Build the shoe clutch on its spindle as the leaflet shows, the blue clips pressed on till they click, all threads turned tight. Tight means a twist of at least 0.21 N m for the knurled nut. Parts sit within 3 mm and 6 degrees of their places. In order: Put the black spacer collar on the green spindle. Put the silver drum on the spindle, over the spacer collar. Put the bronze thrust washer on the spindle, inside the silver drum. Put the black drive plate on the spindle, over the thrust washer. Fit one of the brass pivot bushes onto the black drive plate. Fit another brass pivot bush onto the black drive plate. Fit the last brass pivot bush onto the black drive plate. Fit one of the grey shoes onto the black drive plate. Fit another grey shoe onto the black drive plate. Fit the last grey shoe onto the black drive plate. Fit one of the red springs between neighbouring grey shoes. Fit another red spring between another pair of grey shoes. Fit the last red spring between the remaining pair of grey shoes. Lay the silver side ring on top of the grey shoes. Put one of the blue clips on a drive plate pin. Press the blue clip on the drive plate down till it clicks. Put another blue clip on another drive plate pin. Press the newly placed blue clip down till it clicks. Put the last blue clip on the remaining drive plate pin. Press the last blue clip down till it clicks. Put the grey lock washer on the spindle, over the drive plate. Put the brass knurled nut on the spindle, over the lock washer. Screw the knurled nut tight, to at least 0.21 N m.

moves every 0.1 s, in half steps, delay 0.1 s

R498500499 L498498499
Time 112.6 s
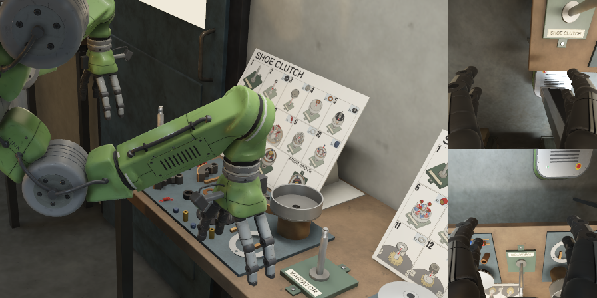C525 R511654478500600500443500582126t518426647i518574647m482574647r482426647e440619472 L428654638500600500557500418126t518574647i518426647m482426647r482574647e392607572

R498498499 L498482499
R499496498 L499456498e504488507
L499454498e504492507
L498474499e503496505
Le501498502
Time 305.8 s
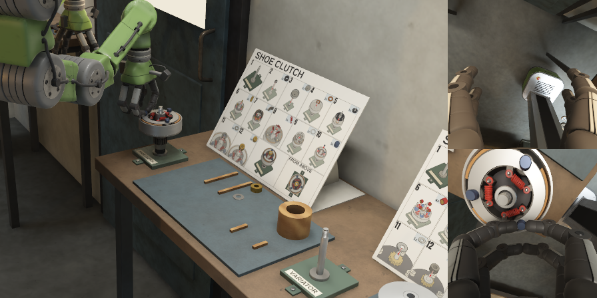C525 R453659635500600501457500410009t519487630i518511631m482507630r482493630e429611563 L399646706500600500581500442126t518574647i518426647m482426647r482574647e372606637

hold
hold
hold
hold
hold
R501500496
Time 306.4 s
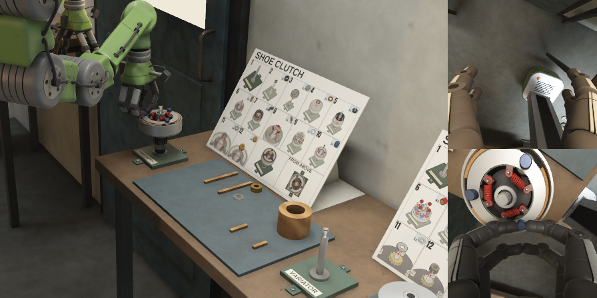C525 R453659635500600501457501410009t519487630i518511631m482507630r482493630e429612563 L399646706500600500581500442126t518574647i518426647m482426647r482574647e372606637

hold
hold
R499498496
Rt500502500i500496497
Rt500501500i500498499m500499500r500501500
Rt500500499i500500501m500499500r500501500
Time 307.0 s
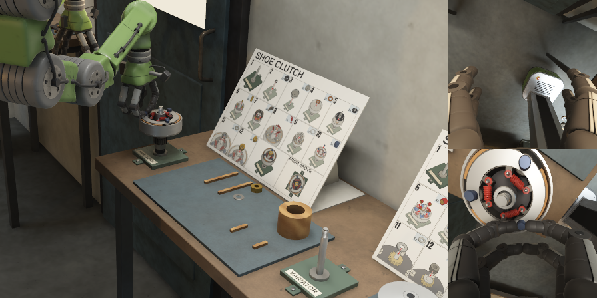C525 R453659635500600501457501410009t519487631i518511630m482507630r482493630e429612563 L399646706500600500581500442126t518574647i518426647m482426647r482574647e372606637

Rt500499500i500501501m500501500r500499500
Rt500498500i500502500m500502500r500498500
Rt500498500i500503500m500503500r500497500
Rt500497500i500503500m500503500r500497500
Ri500503500m500507500r500493500
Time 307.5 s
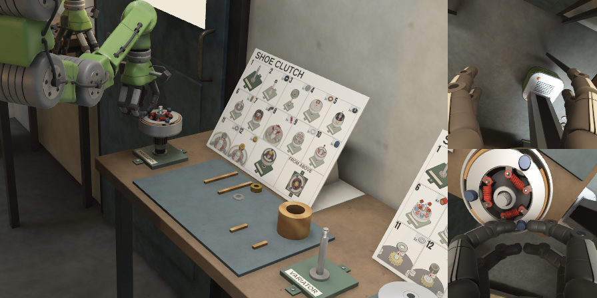C525 R453659635500600501457501410015t519484631i518514631m482510630r482490630e429612563 L399646706500600500581500442126t518574647i518426647m482426647r482574647e372606637

Rt500499499m500507500
Rt500501500
Rt500501500r500497500
R499492498
R501482498
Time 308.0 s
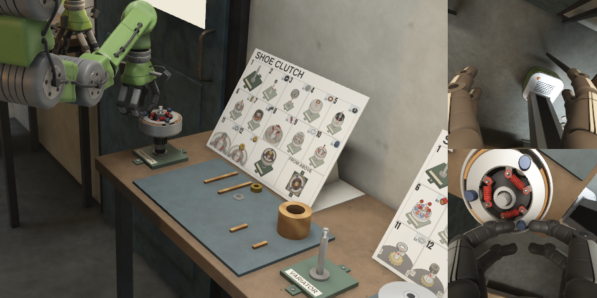C525 R453659635500600501457501410017t519484630i518516631m482516630r482484630e429611563 L399646706500600500581500442126t518574647i518426647m482426647r482574647e372606637

R501480498t500506500i500494499m500495500r500504500
hold
R499496498
Rt500503500i500495500m500495500r500504500
Rt500503500i500496500m500495500r500504500
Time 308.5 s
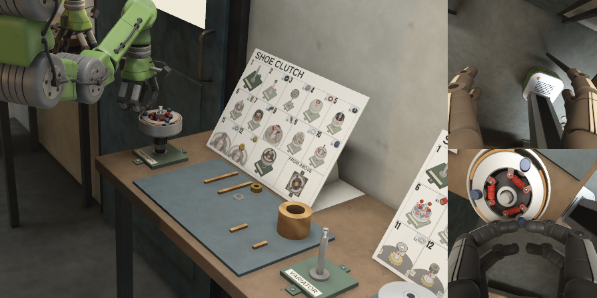C525 R453656635500600501457501410005t519489630i518511630m482512630r482487630e429610563 L399646706500600500581500442126t518574647i518426647m482426647r482574647e372606637

Rt500503500i500495500m500495500r500504500
Rt500504500i500496500m500495500r500504500
Rt500504500r500504500
Rr500504500
R499502496t500502498i500495498m500496498r500503498
R499506496r500504498
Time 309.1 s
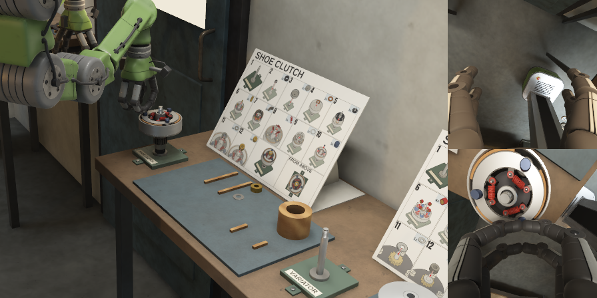C525 R453656635500600501457501410000t519494631i518506631m482506631r482493631e429610563 L399646706500600500581500442126t518574647i518426647m482426647r482574647e372606637

R499510496t500502498
R499514496t500504497i500493496m500494496r500506497
R499520496t500508496i500488493m500488493r500511494
R500524494t500510494i500484490m500484489r500515490
R500530494
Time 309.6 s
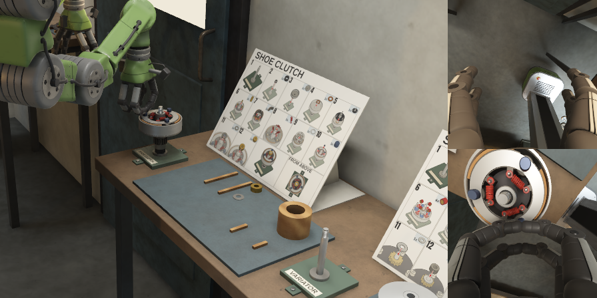C525 R453657635501600501457502410000t519494629i518506629m482505630r482494630e429611563 L399646705500600500581500442126t518574647i518426647m482426647r482574647e372606637

R500534492
R500538492
R501538490
R501538490
hold
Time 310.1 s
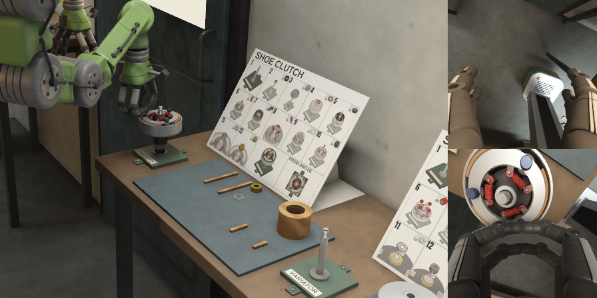C525 R452659635502600502457503410000t519495626i518506627m482505630r482493630e428612563 L398646705500600500581500442126t518574647i518426647m482426647r482574647e372606637

hold
R500522492
R502508494
R501498498i500484494
R502490499i500485494m500485490
R501488498t500504498i500491496m500491493r500509494
